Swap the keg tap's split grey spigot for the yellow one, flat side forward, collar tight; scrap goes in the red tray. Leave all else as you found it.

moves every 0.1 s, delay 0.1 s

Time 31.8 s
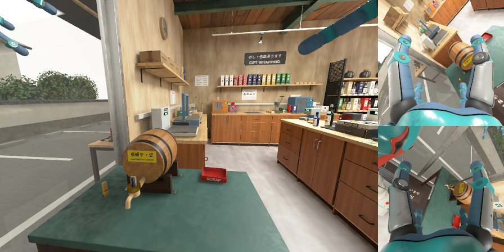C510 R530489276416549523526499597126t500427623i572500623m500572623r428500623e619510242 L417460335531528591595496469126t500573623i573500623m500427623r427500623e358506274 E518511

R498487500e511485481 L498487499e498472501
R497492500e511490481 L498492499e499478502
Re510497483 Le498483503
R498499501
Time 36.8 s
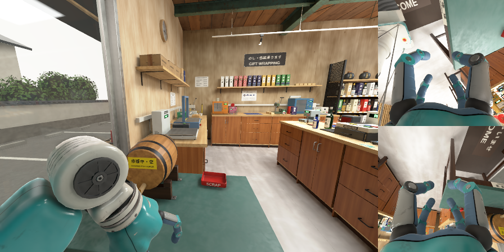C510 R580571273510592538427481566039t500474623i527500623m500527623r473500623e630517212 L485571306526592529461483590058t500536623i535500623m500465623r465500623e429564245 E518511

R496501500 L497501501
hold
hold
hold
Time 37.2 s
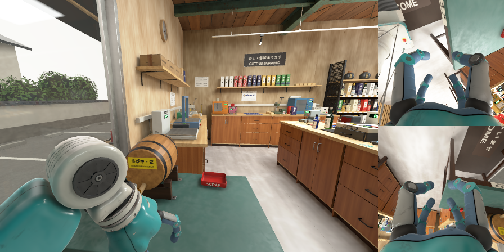C510 R579571273510592538427481566039t500474623i527500623m500527623r473500623e630518213 L484571306526592529461483590058t500536623i535500623m500465623r465500623e429564245 E518511

E495507
E480529
E460557
E446579
E444581
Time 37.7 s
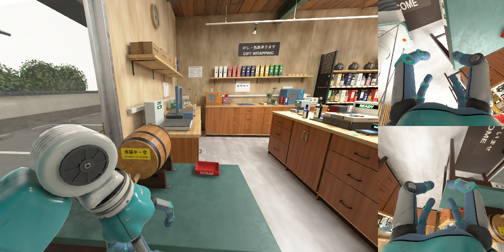C518 R574568280506592539421481558039t500474623i527500623m500527623r473500623e630515225 L477568304523592531452483586058t500536623i535500623m500465623r465500623e428561238 E512519

E458560
hold
hold
R498500500
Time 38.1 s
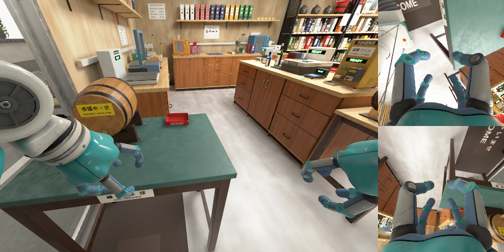C533 R564563293499592539412481544039t500474623i527500623m500527623r473500623e629509248 L464563299517592535438483577058t500536623i535500623m500465623r465500623e427555226 E502533

hold
hold
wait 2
B502500506
B507500518
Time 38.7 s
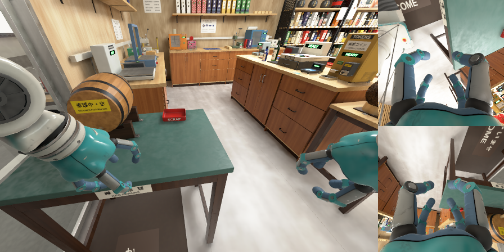C533 R564562293499592539412481543039t500474623i527500623m500527623r473500623e629509249 L464562299517592535437483576058t500536623i535500623m500465623r465500623e427555225 E502534

B513501536
R497501502 L497502501 B518501552
L497502502500499500500 B522501563
R497501501 B524502569
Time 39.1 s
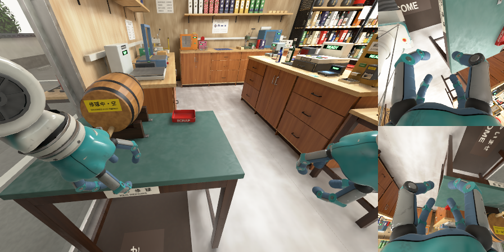C533 R564562293499592539412480543039t500474623i527500623m500527623r473500623e628509253 L464562299517592535437483576058t500536623i535500623m500465623r465500623e427555225 E502534

R498501500500499500500 L499501500 B524504569
B523505561
B521507548
B517508531
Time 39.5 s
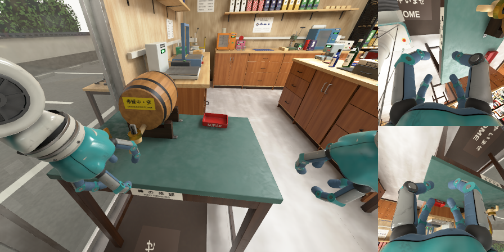C533 R563563293499592539412480542039t500474623i527500623m500527623r473500623e628509253 L464562299517592535437483575058t500536623i535500623m500465623r465500623e427555225 E502534

B510509511
R500500497500501500500 L500500498500501500500 B506510499
B511510505
B523511518
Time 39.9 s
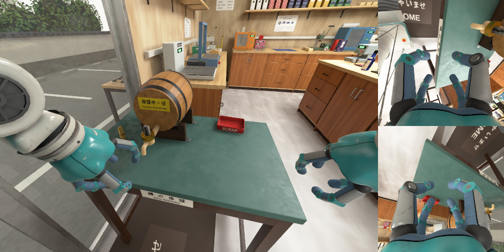C533 R564563293499592539412481543039t500474623i527500623m500527623r473500623e628509252 L464562299517592535437482576058t500536623i535500623m500465623r465500623e426555226 E502534

B537510523
L497504507 B550507524
R499501502 L499502502 B557506530
B558506536
